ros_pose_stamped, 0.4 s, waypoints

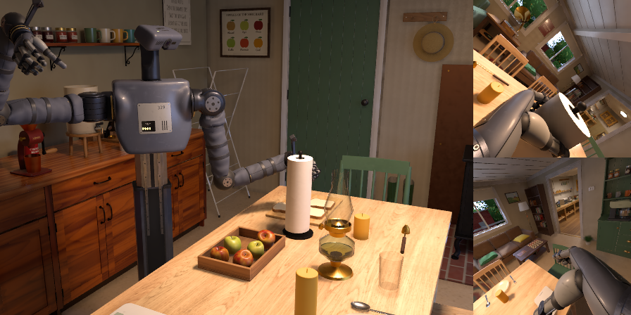R 496 -310 691, 33 69 -64, 92 -38 6, 96, tips 15 -12 123, 21 106 124, 4 106 125, -13 107 122, -28 104 102. L 264 542 268, 77 -64 1, -64 -77 0, 87, tips 15 7 125, 20 -95 126, 4 -95 126, -13 -94 123, -27 -92 108. Camera 1838 -198 746, -93 28 -24, 29 96 0
right_pose: {position: {x: 0.4963, y: -0.3101, z: 0.6906}, orientation: {x: -0.746, y: -0.515, z: -0.366, w: 0.209}}
right_gripper: {position: 0.0960}
right_thumb: {thumb_x: 0.0149, thumb_y: -0.0120, thumb_z: 0.1231}
right_index: {index_x: 0.0211, index_y: 0.1056, index_z: 0.1242}
right_middle: {middle_x: 0.0039, middle_y: 0.1063, middle_z: 0.1253}
right_ring: {ring_x: -0.0126, ring_y: 0.1067, ring_z: 0.1216}
right_little: {little_x: -0.0281, little_y: 0.1043, little_z: 0.1022}
left_pose: {position: {x: 0.2637, y: 0.5422, z: 0.2685}, orientation: {x: 0.661, y: -0.240, z: 0.669, w: 0.242}}
left_gripper: {position: 0.0874}
left_thumb: {thumb_x: 0.0148, thumb_y: 0.0071, thumb_z: 0.1245}
left_index: {index_x: 0.0200, index_y: -0.0953, index_z: 0.1262}
left_middle: {middle_x: 0.0040, middle_y: -0.0952, middle_z: 0.1256}
left_ring: {ring_x: -0.0127, ring_y: -0.0940, ring_z: 0.1225}
left_little: {little_x: -0.0270, little_y: -0.0920, little_z: 0.1082}

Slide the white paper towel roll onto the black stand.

right_pose: {position: {x: 0.4959, y: -0.3103, z: 0.6907}, orientation: {x: -0.746, y: -0.515, z: -0.366, w: 0.209}}
left_pose: {position: {x: 0.2636, y: 0.5420, z: 0.2517}, orientation: {x: 0.662, y: -0.242, z: 0.666, w: 0.244}}
left_gripper: {position: 0.0725}
left_thumb: {thumb_x: 0.0148, thumb_y: -0.0171, thumb_z: 0.1276}
left_index: {index_x: 0.0207, index_y: -0.0825, index_z: 0.1276}
left_middle: {middle_x: 0.0047, middle_y: -0.0856, middle_z: 0.1256}
left_ring: {ring_x: -0.0127, ring_y: -0.0884, ring_z: 0.1228}
left_little: {little_x: -0.0273, little_y: -0.0935, little_z: 0.1080}
